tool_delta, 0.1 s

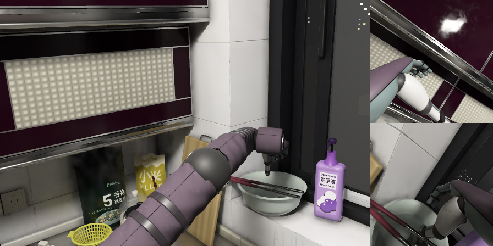R 275 477 1159, 7 90 43, 38 -42 83, 53, tips 15 8 139, 23 76 141, 6 76 140, -9 32 70, -22 32 63. L -624 80 627, 35 12 93, 85 38 -37, 114, tips 15 24 137, 21 -109 141, 4 -109 141, -13 -110 136, -28 -111 118. Camera 644, -1 26 97, 100 5 0

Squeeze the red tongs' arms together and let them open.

R495497499502499501501t500500500i500500499m500500500r500500500l500500500 L500500500500500500500
